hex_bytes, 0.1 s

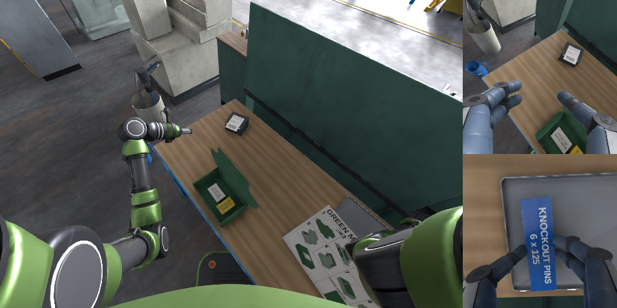R 706 932 75, -11 99 -9, -68 -1 73, 35, tips 0 -26 145, 12 26 146, -12 26 146. L -218 639 515, 12 76 63, 99 -7 -11, 51, tips 0 35 145, 12 -34 147, -12 -34 146. Base. Head 0 58. Camera 1804, 0 85 53, 100 0 0

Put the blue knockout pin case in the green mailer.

7F59227367CF7B279CD7B8008008008008008008008008007FE7FB7FE800800800977800800800800800800800800800800800800800800
